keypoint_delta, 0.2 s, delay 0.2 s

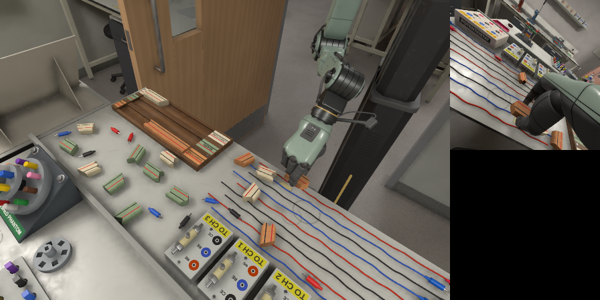R 219 567 456, -1 100 0, -70 0 -71, 16, tips 19 33 149, 20 81 150, 9 54 76, -13 51 68. Base. Camera 637, 2 72 70, 100 -3 0

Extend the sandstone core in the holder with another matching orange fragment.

R497500502491500488512500509t502516496i503484496m500501499r500501499 B590500501
